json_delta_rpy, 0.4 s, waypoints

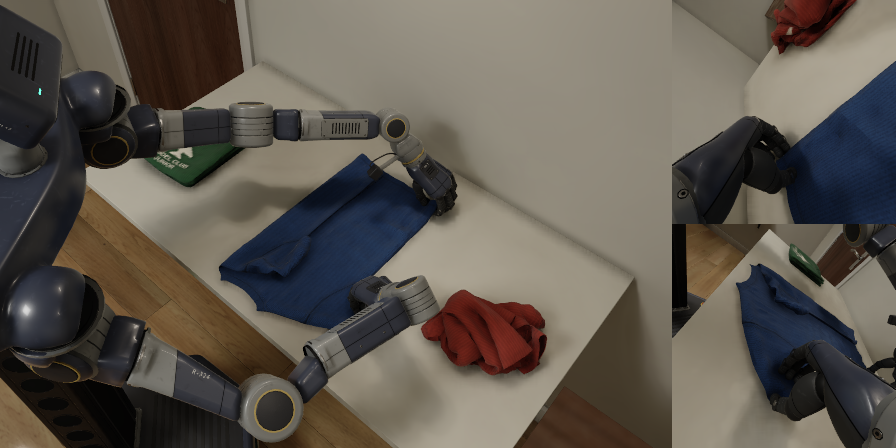R 538 -36 815, 0 0 -100, -41 91 0, 31, tips 15 24 124, 21 70 125, 4 69 125, -13 69 122, -28 70 109. L 741 247 816, 15 14 -98, -68 74 0, 24, tips 15 -28 125, 20 -69 125, 4 -66 125, -13 -66 122, -28 -68 109. Base. Camera 389 -673 1897, 9 63 -77, 99 -13 0

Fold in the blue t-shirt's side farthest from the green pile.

{"right": {"position": {"x": -1.9, "y": 3.9, "z": -2.7}, "rotation": {"roll": -0.2, "pitch": 0.1, "yaw": 0.0}, "grip": 0.20, "thumb": {"thumb_x": -0.1, "thumb_y": 5.5, "thumb_z": -0.1}, "index": {"index_x": 0.0, "index_y": -6.7, "index_z": -0.1}, "middle": {"middle_x": 0.0, "middle_y": -6.8, "middle_z": -0.1}, "ring": {"ring_x": 0.0, "ring_y": -8.3, "ring_z": 0.0}, "little": {"little_x": -0.1, "little_y": -8.2, "little_z": 0.0}}, "left": {"position": {"x": -3.7, "y": 5.4, "z": -3.9}, "rotation": {"roll": 0.3, "pitch": 0.4, "yaw": 0.0}, "grip": 0.10, "thumb": {"thumb_x": 0.0, "thumb_y": -8.0, "thumb_z": 0.1}, "index": {"index_x": 0.9, "index_y": 7.1, "index_z": 0.1}, "middle": {"middle_x": 0.0, "middle_y": 8.5, "middle_z": 0.0}, "ring": {"ring_x": 0.0, "ring_y": 8.3, "ring_z": 0.0}, "little": {"little_x": -0.1, "little_y": 9.4, "little_z": 0.0}}, "base": {"forward": 0.1, "left": -0.1, "turn_left": 0.0}}
